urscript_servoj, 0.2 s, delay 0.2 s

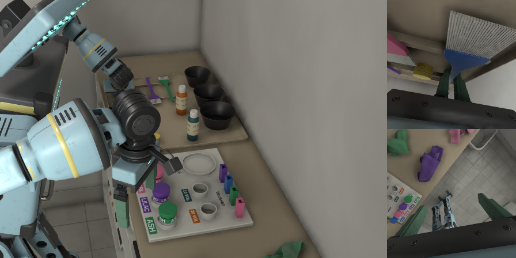R joints 8 120 26 102 -56 102 -132, 340 -440 440, 0 0 -100, -42 -91 0, 110. L joints 100 92 -131 110 38 -82 -39, 223 658 20, -14 69 -71, -98 -20 0, 11. Torso joints 499. Base. Camera 369 -1248 1194, 7 81 -58, 100 -6 4
servoj([0.1453, 2.0949, 0.4493, 1.7746, -0.9696, 1.7839, -2.2981]) # right
rq_move(0) # right
servoj([1.7433, 1.5989, -2.2837, 1.9131, 0.6616, -1.4270, -0.6774]) # left
rq_move(229) # left
set_torso([0.499])
set_base([0.000, 0.000, 0.0000])

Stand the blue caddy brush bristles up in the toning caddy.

servoj([0.1509, 2.0915, 0.4482, 1.7758, -0.9710, 1.7869, -2.2982]) # right
servoj([1.7772, 1.6564, -2.2134, 1.9699, 0.6836, -1.4949, -0.7449]) # left
rq_move(238) # left
set_base([0.000, 0.000, -0.0001])
